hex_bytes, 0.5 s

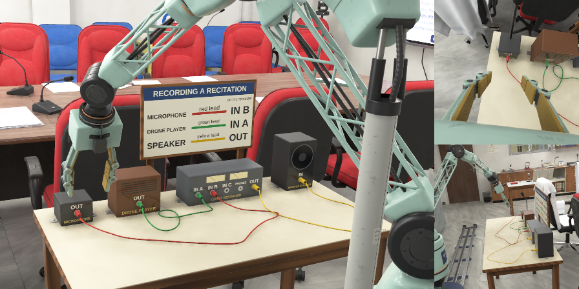R -332 598 1505, -18 92 35, 89 0 46, 90. Base. Camera 780, 1 29 96, 100 -5 0

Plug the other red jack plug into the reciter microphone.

done
